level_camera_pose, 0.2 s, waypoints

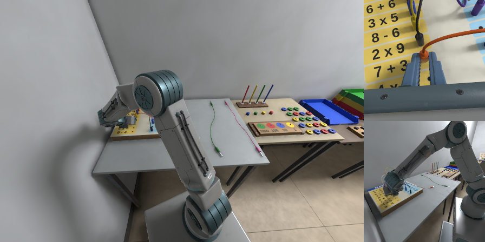R -304 510 548, 7 73 68, 100 0 -10, 13. Base. Head -23 43. Camera 588, 0 68 73, 100 0 0
R424628387507573568600500490013 B500500500 E500500

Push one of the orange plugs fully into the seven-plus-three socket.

R424632387507574567600500490000
